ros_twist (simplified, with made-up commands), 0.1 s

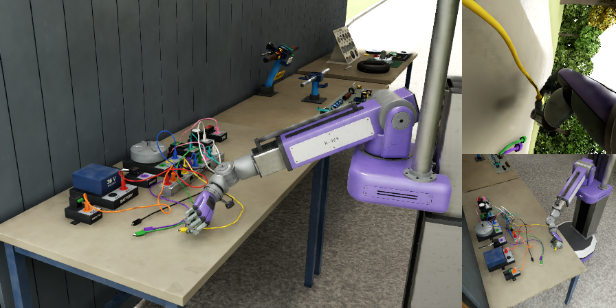R 608 334 33, 70 40 -59, -48 88 4, 0, tips 17 36 104, 19 61 103, 7 33 70, -8 29 65, -17 31 57. Base. Camera 87 1556 805, 27 -89 -37, -95 -30 1

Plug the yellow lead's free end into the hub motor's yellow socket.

twist: {linear: {x: -0.001, y: 0.001, z: 0.010}, angular: {x: 0.00, y: 0.00, z: 0.00}}
gripper: {position: 0.000}
thumb: {thumb_x: 0.000, thumb_y: 0.000, thumb_z: 0.000}
index: {index_x: 0.000, index_y: 0.000, index_z: 0.000}
middle: {middle_x: 0.000, middle_y: 0.000, middle_z: 0.000}
ring: {ring_x: 0.000, ring_y: 0.000, ring_z: 0.000}
little: {little_x: 0.000, little_y: 0.000, little_z: 0.000}
cmd_vel: {linear: {x: 0.000, y: 0.000}, angular: {z: 0.00}}
